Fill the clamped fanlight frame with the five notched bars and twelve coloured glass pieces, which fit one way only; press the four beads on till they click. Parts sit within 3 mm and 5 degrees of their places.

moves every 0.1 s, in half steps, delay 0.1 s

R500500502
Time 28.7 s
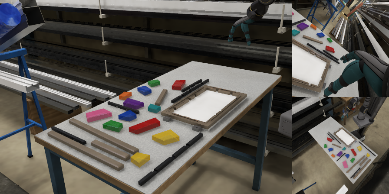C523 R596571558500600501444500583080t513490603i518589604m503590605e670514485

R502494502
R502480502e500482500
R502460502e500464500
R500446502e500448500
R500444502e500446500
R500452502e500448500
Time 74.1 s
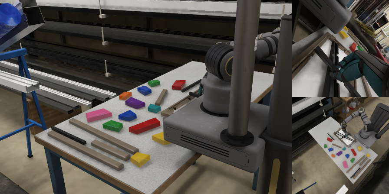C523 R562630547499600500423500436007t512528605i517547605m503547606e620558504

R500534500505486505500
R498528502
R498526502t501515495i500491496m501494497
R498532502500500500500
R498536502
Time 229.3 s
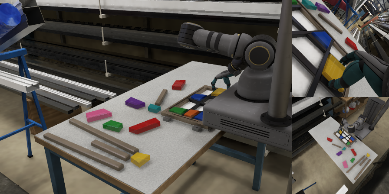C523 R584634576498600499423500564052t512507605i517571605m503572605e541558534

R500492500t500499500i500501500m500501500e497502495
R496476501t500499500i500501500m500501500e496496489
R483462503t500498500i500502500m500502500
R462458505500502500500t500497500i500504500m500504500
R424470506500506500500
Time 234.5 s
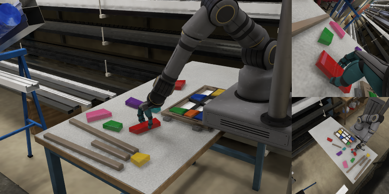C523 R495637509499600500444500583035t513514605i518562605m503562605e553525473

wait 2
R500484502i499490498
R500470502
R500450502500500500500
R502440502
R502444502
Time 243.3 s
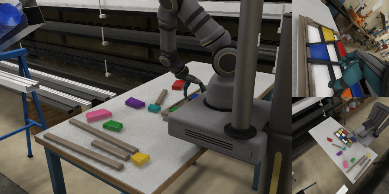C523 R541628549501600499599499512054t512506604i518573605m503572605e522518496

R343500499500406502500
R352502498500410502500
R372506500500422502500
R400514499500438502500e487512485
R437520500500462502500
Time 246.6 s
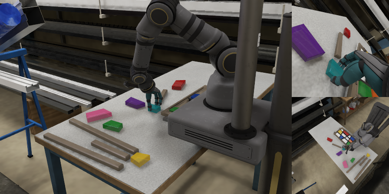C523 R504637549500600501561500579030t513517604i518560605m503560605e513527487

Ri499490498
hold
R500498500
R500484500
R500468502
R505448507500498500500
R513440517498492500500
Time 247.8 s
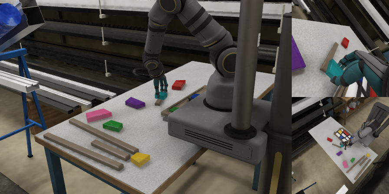C523 R517626563500600500538500593030t513517604i517560605m503560605e523517491

R640500588500430500500
R647498571500430500500
R654494558500428500500
R659494540502428500500e491582635
R664498525502430500500e533568661
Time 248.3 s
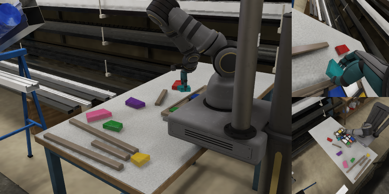C523 R544626577500600499492501600030t513517604i517560605m503560605e514528499

R666500507502430500500e572558666
R667500491500432500500e606550661
R664500472500432500500e626548640
R654500460500436500500e635548615
R629502455500444502500e622542584
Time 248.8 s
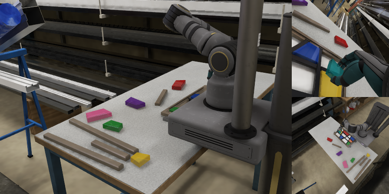C523 R580626576500600500443500582030t513517604i517560605m503560605e529541533

R602506458500456502500e603536558
R562512471498472500500e567526533
R532516484500486500500e535522519
R509512494e511514508
R502506498e504506503
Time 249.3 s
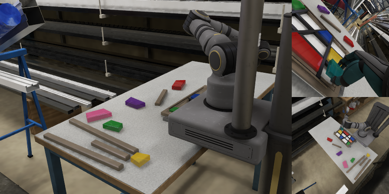C523 R597628569499600500424500565030t513517604i517560605m503560605e549548546

hold
hold
hold
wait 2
R498500500t500514497i500491498m501495498
hold
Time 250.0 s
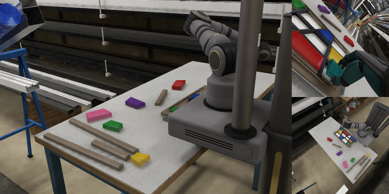C523 R597629569499600500424499565030t513517604i517560605m503560605e549549546

hold
R496504499500498500500
R496512497
R496518497
R498520500502498500500
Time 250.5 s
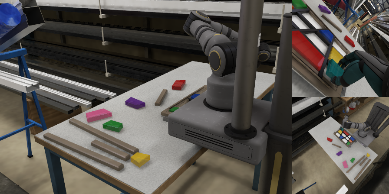C523 R597631569499600500424499565030t512517604i518560605m504560605e549550546

R498518500
R500516500
R500514500
R500510502
hold
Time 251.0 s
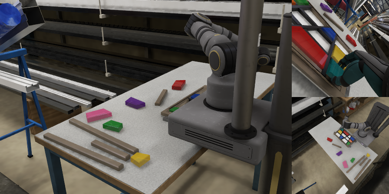C523 R597634569499600501423499564030t512517604i518560605m504560605e550552547

R498502500
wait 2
R500504500t501510498i500493498m500496499
Rt500503500i500498500m500499500
R498492500t500499500i500501500m500501500
R496478501i500501500m500501500
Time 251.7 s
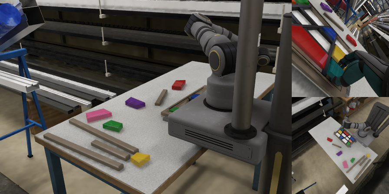C523 R597634569499600501423499564032t512516604i518561606m504561605e550552547

R488466512500498500500t500498500i500502500m500502500
R473460523500496500500t500498500i500502500m500502500
R444472546498490500500t500494500i500507500m500507500e457482482
R420484566498486500500t500489500i500512500m500512500e447492480
R398494587500482500500t501485500i500516500m500515500e443500479
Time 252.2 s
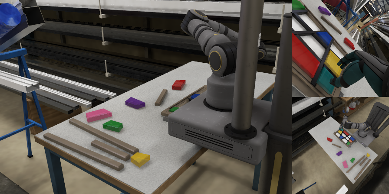C523 R591628574500600500421499561042t512511604i518566605m504566605e546548545

R386498596500482500500t501489500m500511500e449504480
R379500599500480500500m500506500e455506481
R377500601500480500500e464510485
R377500601502480500500e473516491
R379500601502480500500e486522499
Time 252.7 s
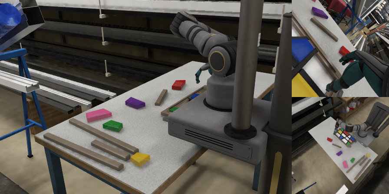C523 R567628594500600499413500549068t513498604i518580605m504579605e536549541

R381500600502480500500e495528505
R386500595502480500500e504534511
R401506581500484500500
R423514563500488502500
R454520540502492502500
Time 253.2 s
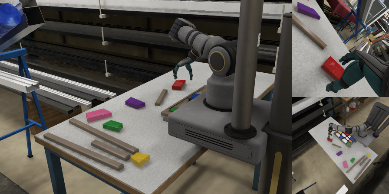C523 R541629616500600499407501536068t513498604i518580605m504579605e535557543

R478522520
R495518507
hold
hold
hold
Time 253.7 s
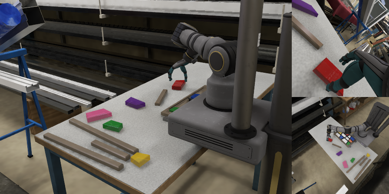C523 R538632618499600500406500534068t513498604i518580605m504579605e537560544

hold
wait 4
R502514500t500505500i500496500m500495500
R504526501498500498500
R504532501t500505500i500496500m500495500
R502524502t500505500i500496500m500495500
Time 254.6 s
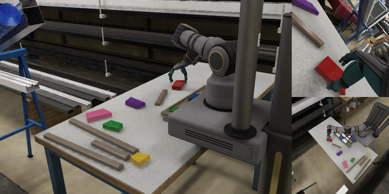C523 R539635618500600500406500534061t513502604i518576605m504575605e537561544

R500514500t500505500i500496500m500495500
R500506500t500505500i500496500m500495500
Rt500505500i500496500m500495500
Rt500505500i500495500m500499500
Rt500505500i500495500m500501500
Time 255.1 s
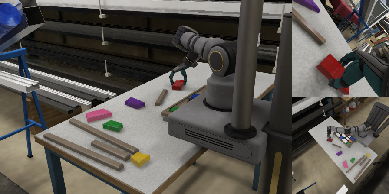C523 R539637618500600499406501534047t513510605i518569605m504570605e538563545

Rt499500500i500500499m500499500
Rt500505500i500497500m500496500
Rt500510499i500494500m500494499
Rt501514499i500491500m500494499
Rt501513498
Rt501514498i500491499m500493499
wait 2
Re504492501
Re517474505
Re531458508
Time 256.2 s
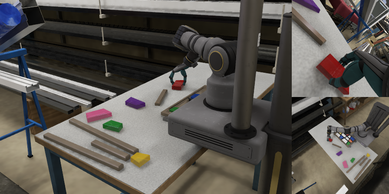C523 R539637618500600499406501534044t513511605i518568605m504569605e539561545

Re541452510
R500500500e545456509
R500500500500500500500e549460507
Re552464506
Re554470506
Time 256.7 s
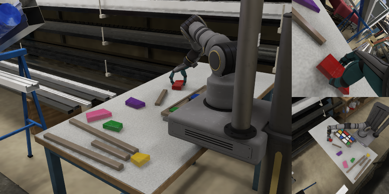C523 R539637618500600500406500534044t513511604i518568605m504569605e549552547

R500490500e542472502
R500476500
R500458500500502500500
R500442498500506500500
R505440493500520500500
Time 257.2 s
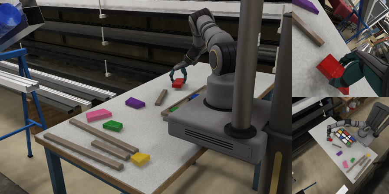C523 R539632618501600500406501535044t513511605i518568605m504569606e553545546

R510450488500538500500
R518468479500560500500
R526484472500580500500
R529492467500594500500
R531496463500600500500
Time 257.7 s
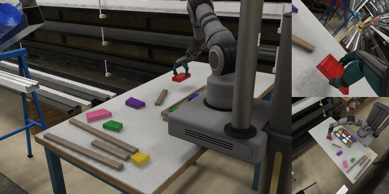C523 R542626615500600500426500567044t513511605i518568605m504569606e551534540

R533498464500602500500
R533498464498604500500
R533500464498604500500
R531498463498604498500
R531500463500602498500
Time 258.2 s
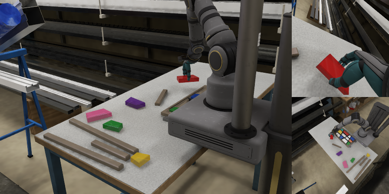C523 R550625606499600499501501600044t513511605i518568605m504569606e545521528

R531498463500602498500
R531500465500602498500
R529498465500604498500
R529498467498604498500
R529498467500604500500
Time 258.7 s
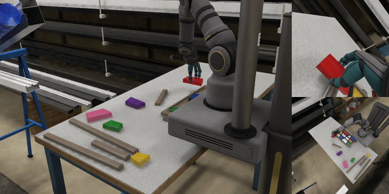C523 R557625599500600500571500571044t513511605i518568605m504569606e541521525

R529498467500602500500
R529500467500602500500
R529498467498602500500
R530498469498604500500
R530498469498602500500
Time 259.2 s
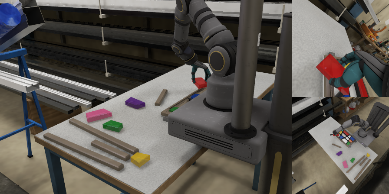C523 R563625591499600500600501501044t513511605i518568605m504569606e540526529

R530500471500600498500
R527502475500590498500
R522504480500574498500
R517508487500550500500
R510514492500528500500
